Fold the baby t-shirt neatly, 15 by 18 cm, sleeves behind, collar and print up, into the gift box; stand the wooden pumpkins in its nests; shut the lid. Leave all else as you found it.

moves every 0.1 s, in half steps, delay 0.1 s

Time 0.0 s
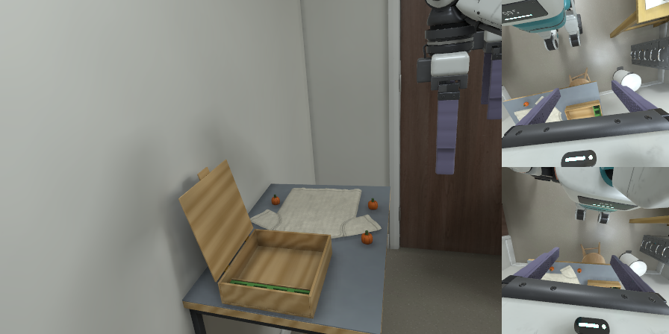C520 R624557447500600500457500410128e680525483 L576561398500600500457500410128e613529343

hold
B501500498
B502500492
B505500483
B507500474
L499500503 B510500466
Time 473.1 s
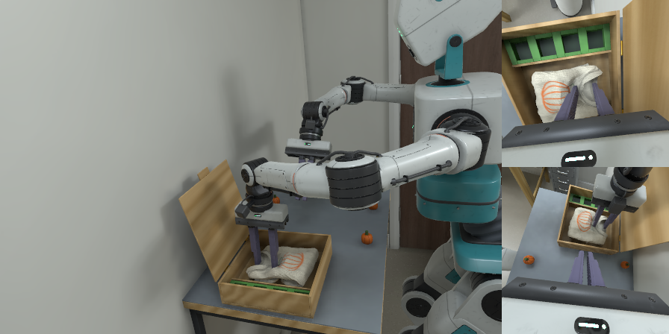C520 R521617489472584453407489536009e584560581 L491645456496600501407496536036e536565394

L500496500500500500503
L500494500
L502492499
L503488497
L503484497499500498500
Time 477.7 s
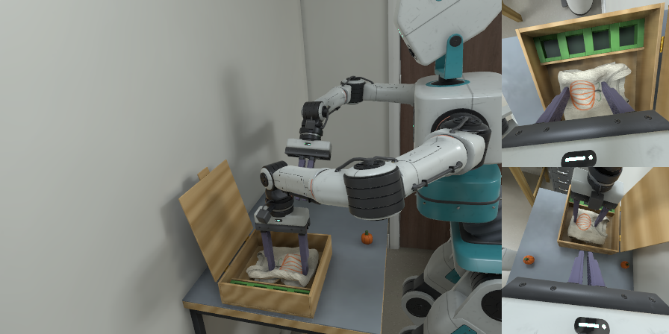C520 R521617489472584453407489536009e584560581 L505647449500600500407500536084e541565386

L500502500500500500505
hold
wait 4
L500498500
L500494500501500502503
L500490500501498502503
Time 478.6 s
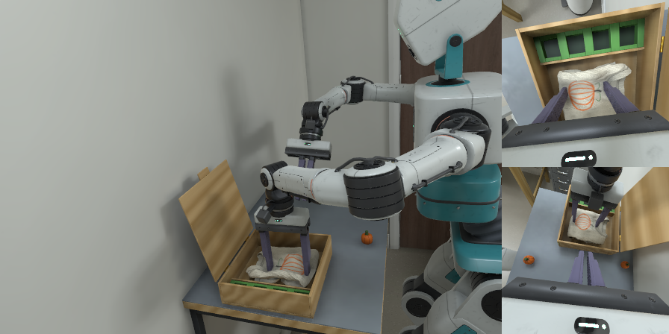C520 R521617489472584453407489536009e584560581 L505647449500600500407501536089e541565386

L500486500
L500486500
L500484500500500500497
L500482500
L500482500
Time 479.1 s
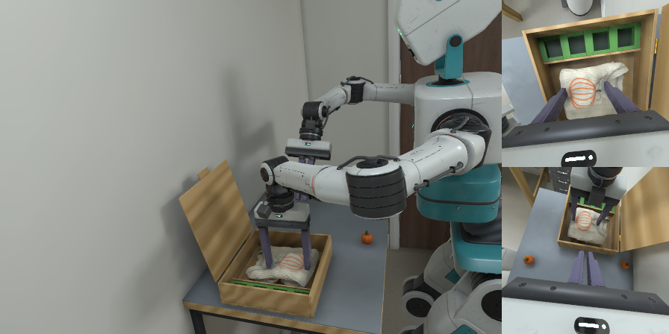C520 R521617489472584453407489536009e584560581 L505643449500600500406500535092e542565385

L500480500
L500476500
L499474498
L497472499
L497470499500500500503
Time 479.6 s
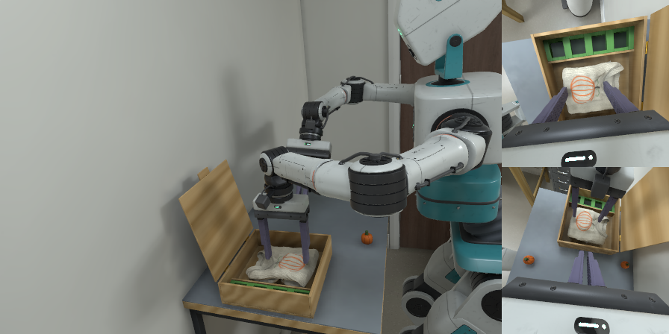C520 R521617489472584453407489536009e584560581 L505637449500600500406500535089e543563384

L500468500
L499466498
L499466498
L499464498
L499464498
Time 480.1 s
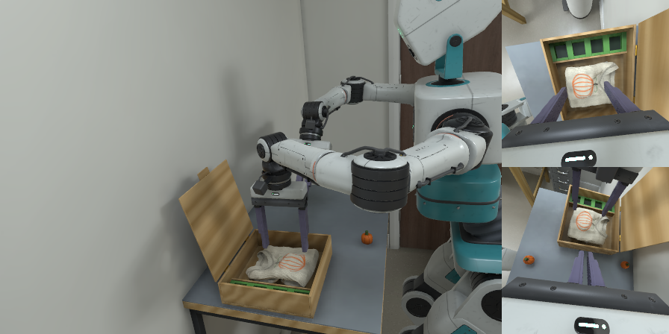C520 R521617489472584453407489536009e584560581 L504628448499600500406499535092e543561384

L499478498
hold
hold
hold
R505492509 L499500503500510500500e502492499
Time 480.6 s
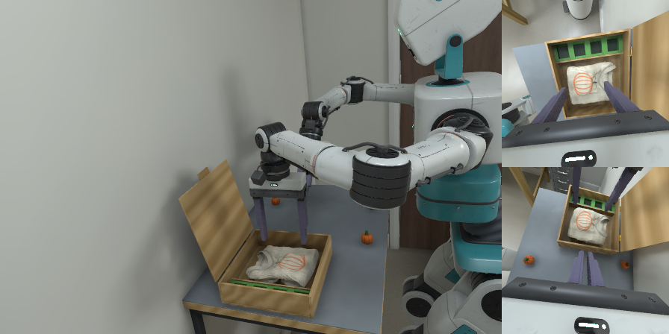C520 R521617489472584453407489536009e584560581 L504623448500600500407500535092e543560384

R511484517500500500503 L499502503499520498496
R513480523 L501502502499524498500
R513482523500500500504 L502502499500524500493
R515484522 L500502500500526500500
R515486524500500500506 L500504500500528500497
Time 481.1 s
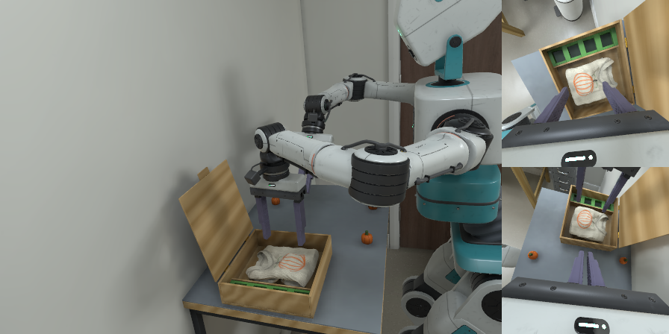C520 R524613494472584453407489536013e587558586 L504623449500600500415500553085e543559384

R515490529 L501506502500530500500
R517494528 L501506502500532500496
R517496530 L499506503500534500500
R518500532499500498503 L499506503500534500496
R518500532 L501508504500534500500
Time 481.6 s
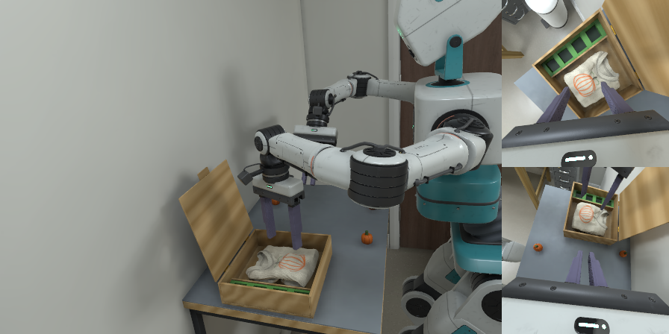C520 R529611502472583453407489536018e592558593 L504625449500600500435500576074e543560385

R521500533 L501508504500536500496
R521500535502500499500 L501508502500536500500
R521502535502500499504 L499508503500534500497
R521500535 L499510503500532500500
R522500537 L499510503500534500497
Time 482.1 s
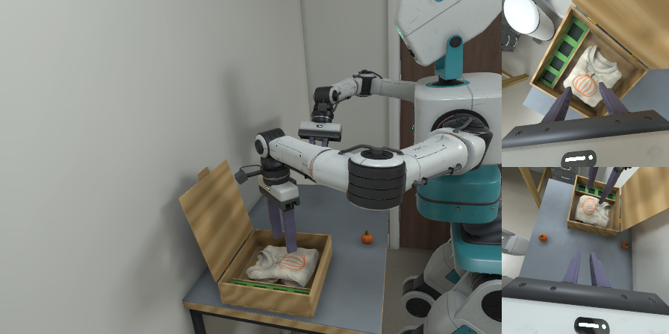C520 R534611511472584453407489536022e599559600 L504627450500600500465501593067e542561385

R523500538501500497500 L501510502500536500500e500496500
R524502540501500497504 L501512502500534500500
R524502542502500499500 L500512504500534500500
R526502542 L500514504500534500496
R527500543502500499500 L501512502500532500500
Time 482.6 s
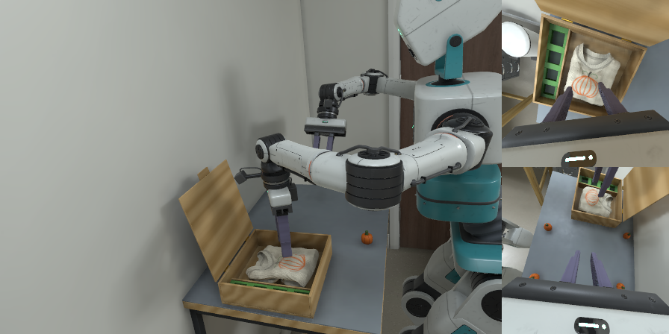C520 R541611522472584454407490536026e609560608 L504631451500600499498501600060e542561386

R527500543503500497504e541496523 L501514502500530500500
R528500545e542494521 L499514503500526500500
R528500547 L500514500500522500497
R529500549502502499500 L500514500502520499500
R529500549504502499505 L501516502502518499500
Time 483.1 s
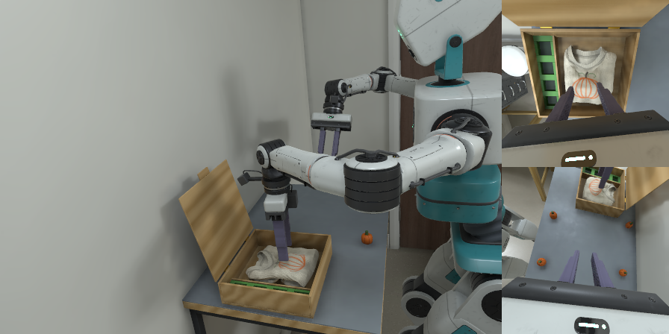C520 R549611535473585455407490536030e621560615 L504634451500600499523501597057e541563386

R529502549 L501516502500516500500
R530502551503500497500 L501516502500514500500
R532500552 L500516500501510502500
R532500552503502497505 L500518500
R534502556 L502516499500502500500
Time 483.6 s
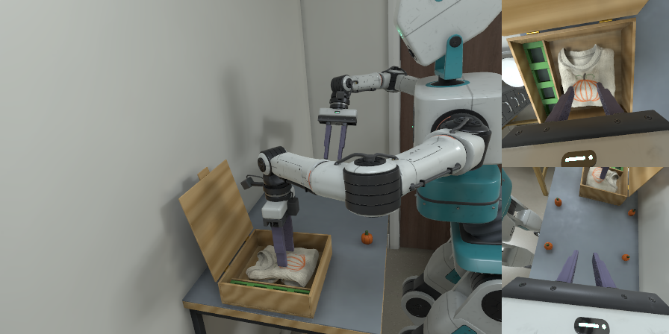C520 R557611549474587458408491537040e635562619 L504639451500600500536500593057e541564386

R534500558 L500516500
R534500558504500499500 L500516500
R534502558505500496505 L500516500
R535502560503502497500 L500516500
R536502561503502497500 L498514501500500500497
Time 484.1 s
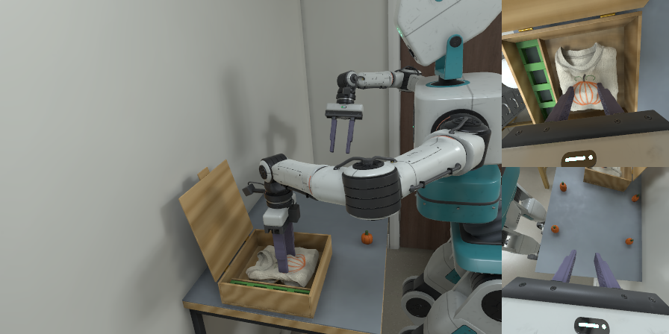C520 R567611565475588460408491538045e650564621 L504644451500600500536500593057e541566386

R538502563 L500512500500500500509
R538500563504502499505 L500512500
R539500564506502498500 L500508500
R538502561 L500506500
R523502538501500497500
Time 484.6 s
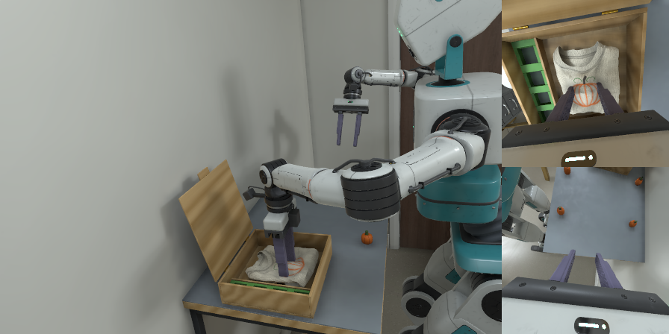C520 R578612583476590463408492539050e665566620 L504646451500600500536500593056e540567387

hold
L500502500
L500502500500500500504
R500500500 L500502500
hold
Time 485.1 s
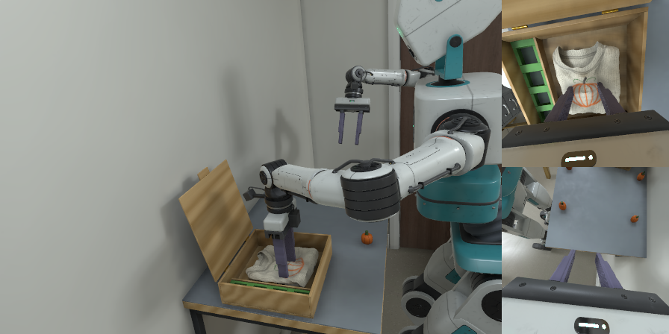C520 R580612586477590463408492539050e668567619 L504647451500600500536500593060e540567387

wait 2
L500496500
L499490498
L501484497
L502480499e503488497
L503476501e503486497
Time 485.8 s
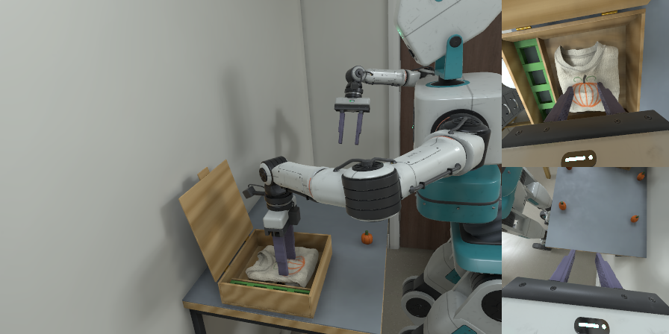C520 R579612586477590463408492539050e668567619 L504644451500600500536500593060e541566386

L503470501
L505466502
L508462504500500500497
L510460505
L513460506500500500495
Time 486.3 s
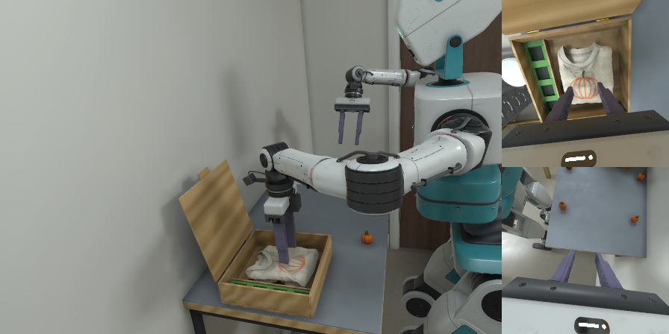C520 R579612586477590463408492539050e668567619 L506635452500600500536500593060e541563386

L515468505
L517476506
L523482511500500500497
L529486515499500498493
L539490518
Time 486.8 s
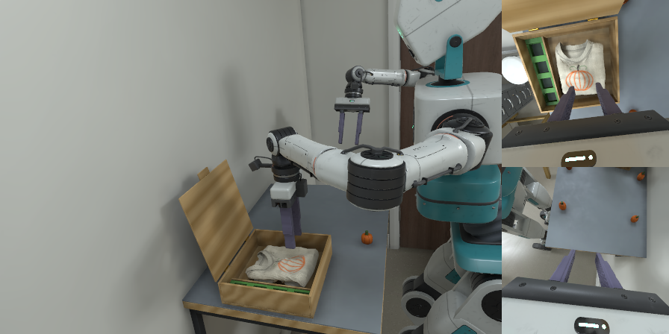C520 R579612586477590463408492539050e668567619 L511627454500600500536500593048e542561385

L547492523499500498495
L555492527499500496500
L562494528499500496496
L564494529499500496500e490486514
L564494529499500496496e488484519
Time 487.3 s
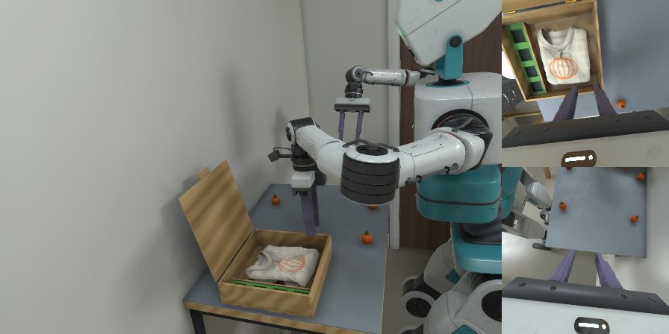C520 R579612586477590463408492539050e668567619 L526625461502600499536500593039e540560388

L562498528499500496500e487488522
L560500529500500496497
L557502528500500496500
L558506525499500496497
L561512526
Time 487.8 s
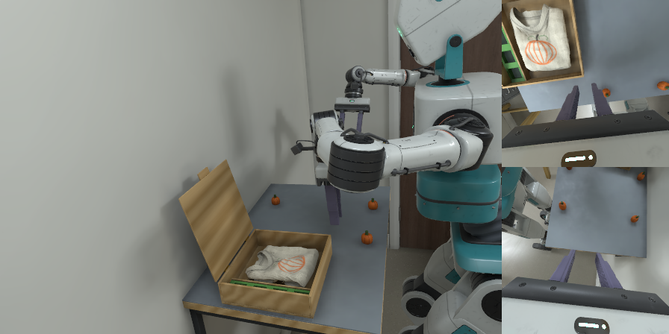C520 R579612586477590463408492539050e668567619 L543625469505600498536500593029e537556394

L562516528
L557518526
L551520524501500497497
L543522518
L533522513
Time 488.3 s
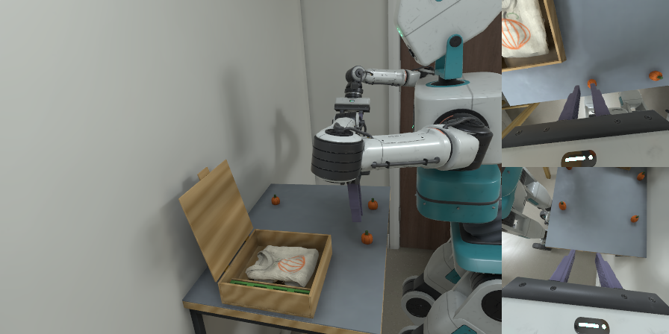C520 R579612586477590463408492539050e668567619 L558630475506600497536500593026e531556405

L521520509e492500520
L513520506
L510518503
L508520504
L505520502
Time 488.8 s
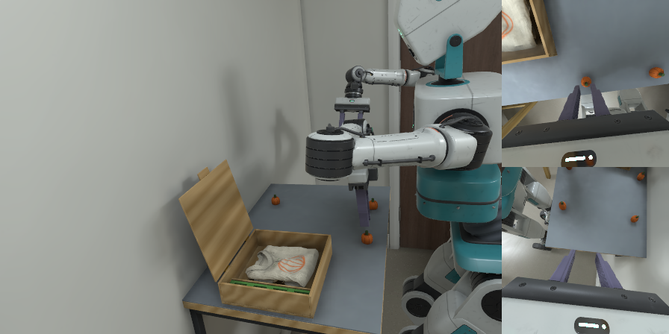C520 R579612586477590463408492539050e668566619 L563636477506600497536500593026e529557411

L503520501
L502512499
hold
hold
L500510500
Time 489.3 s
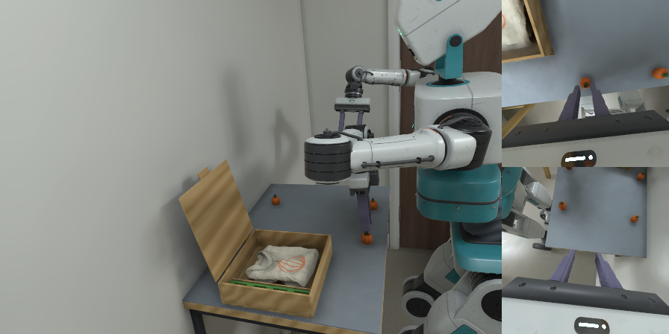C520 R579612586477590463408492539050e668566619 L564639478506600497536500593026e528559412

L500518500
L500520500
L500518500500500500496
L500514500
L500510500500500500495
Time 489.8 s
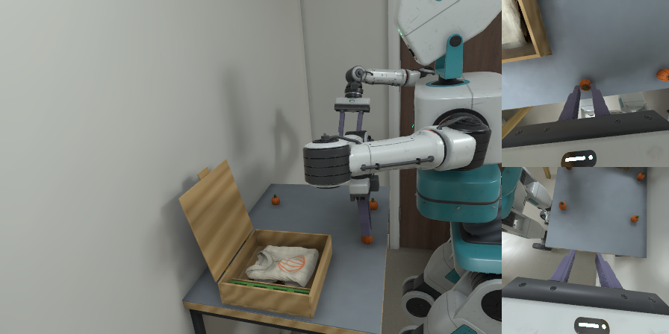C520 R579612586477590463408492539050e668566619 L564643478506600497536500593026e528562412

L500508500
hold
L500502500
L500500500500500500495
hold
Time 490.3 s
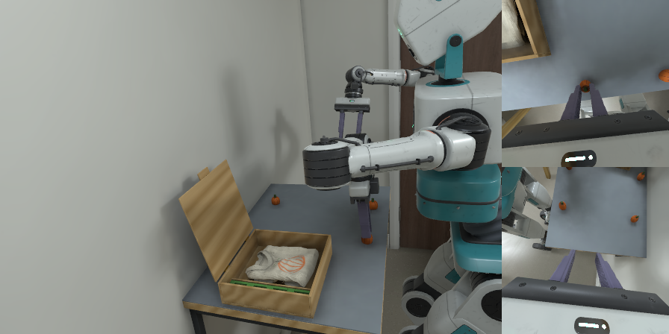C520 R579612586477590463408492539050e668566619 L564645478506600498536500593017e528563413

hold
hold
L500502500500500500495
hold
L500502500500500500497
hold
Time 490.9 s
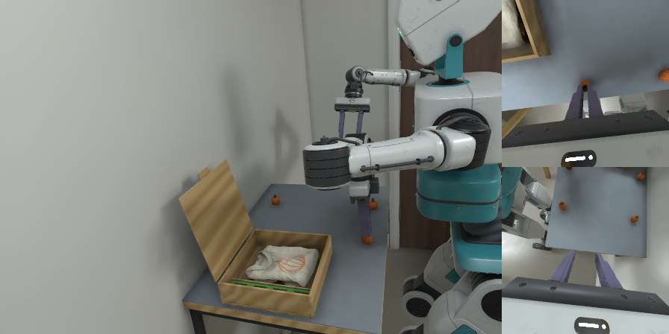C520 R579612586477590463408492539050e668566619 L564645478506600497536500593009e528563413

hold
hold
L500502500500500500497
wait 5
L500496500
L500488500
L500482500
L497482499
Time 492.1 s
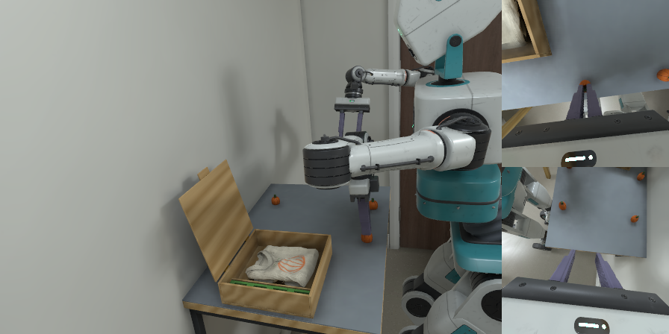C520 R579612586477590463408492539050e668566619 L564643478506600498536500593008e528562413

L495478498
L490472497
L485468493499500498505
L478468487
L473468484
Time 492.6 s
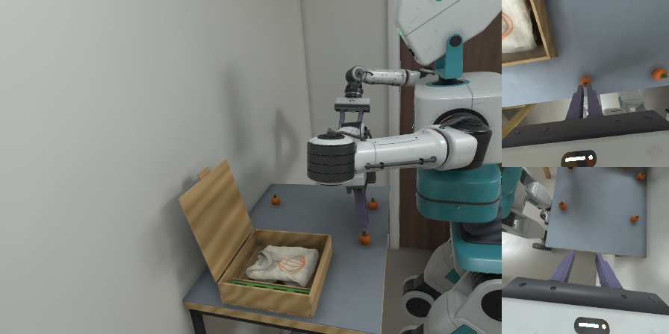C520 R579612586477590463408492539050e668566619 L561635476507600497536500593005e529559409

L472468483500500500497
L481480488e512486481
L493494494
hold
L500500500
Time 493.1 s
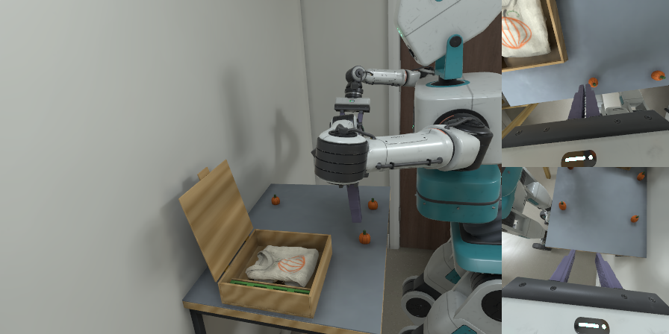C520 R579612586477590463408492539050e668567619 L556630473507600497536500593000e533556402

hold
hold
L501502502500500500511
L508506505
L514510510500500500518
L517514511
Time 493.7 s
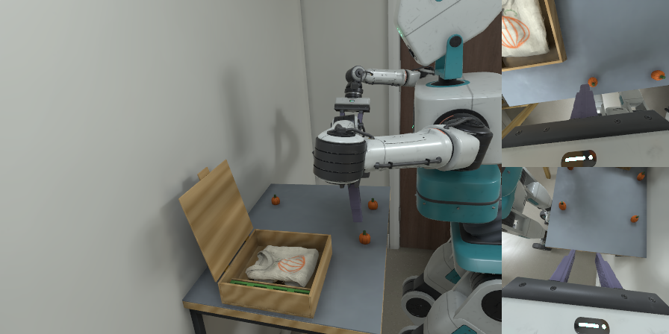C520 R579612586477590463408492539050e668567619 L557631474507600497536500593003e532556403

L515514512500500500508
L514514510
L512514508
L509516507
L507516506
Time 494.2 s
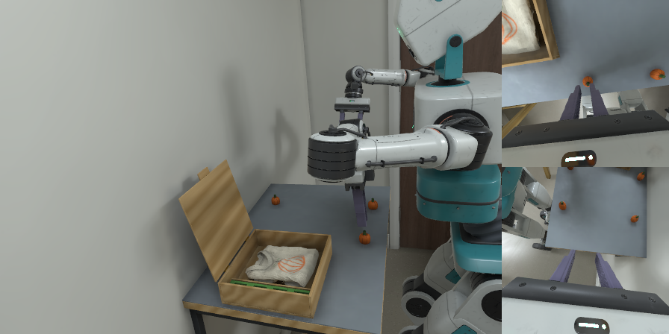C520 R579612586477590463408492539050e668567619 L561635477507600497536500593022e530557409

L505518502501500502500
L503520501501500502503
L503522501
L503524501
L501524502
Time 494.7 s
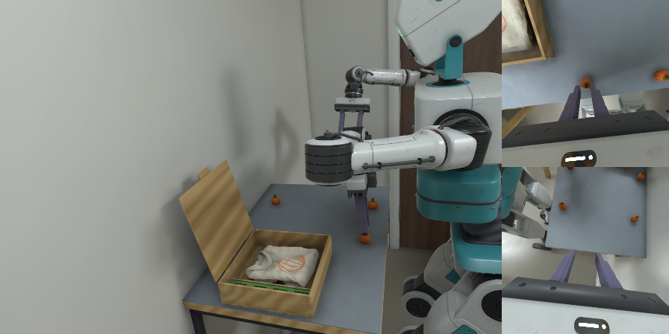C520 R579612586477590463408492539050e668567619 L562641477506600497536500593025e529560411

L501522502500500500497
L500516500
L500510500
hold
hold
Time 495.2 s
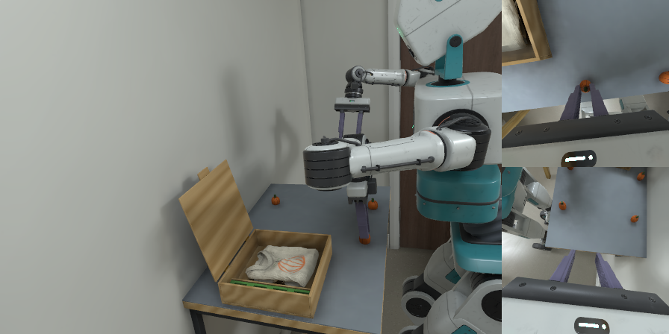C520 R579612586477590463408492539050e668567619 L563645478506600498536500593022e528563412

L500500500500500500496
hold
hold
L500502500500500500494
hold
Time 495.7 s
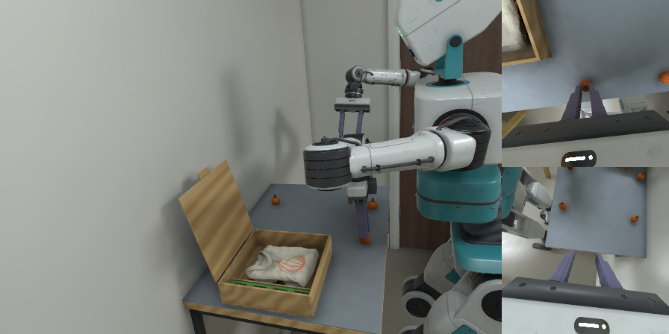C520 R579612586477590463408492539050e668567619 L562645478506600498536500593015e528563412

hold
hold
L500504500500500500496
hold
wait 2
L502504499499500498497
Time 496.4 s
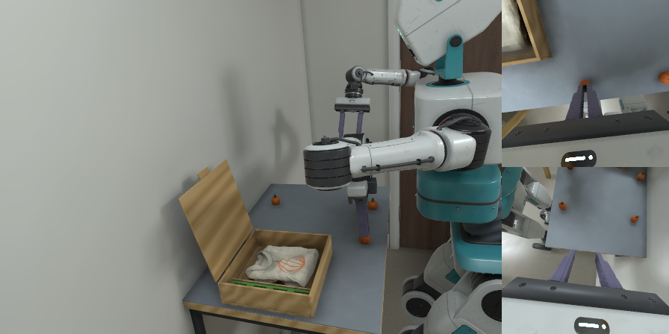C520 R580612586477590463408492539050e668567619 L562645478506600498536500593009e528563412

hold
hold
L502504499500500500500
hold
hold
hold
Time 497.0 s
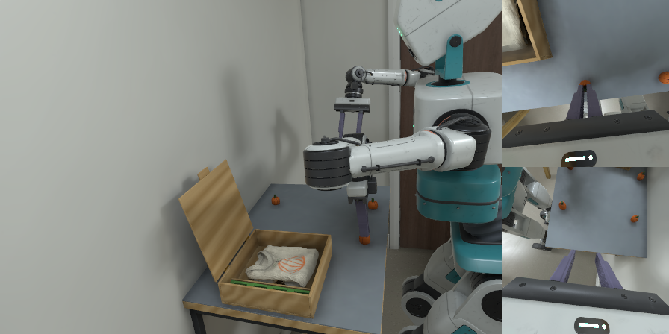C520 R579612586477590463408492539050e668567619 L562645478506600498536500593008e528563412

hold
L500502500
L500500500
L500496500
L500494500
L500492500
L500492500
L499490498
L499488498
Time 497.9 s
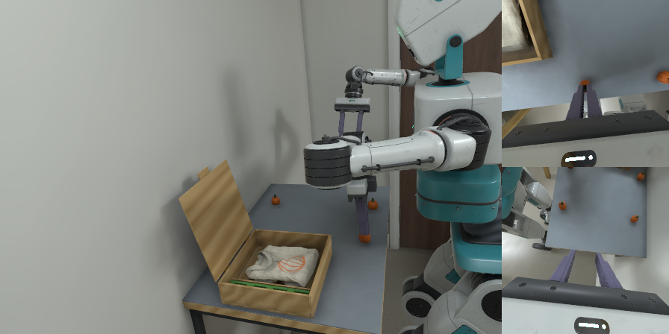C520 R579612586477590463408492539050e668567619 L563643478507600498536500593008e528562412

L500488500
L498488501
L498492501
hold
hold
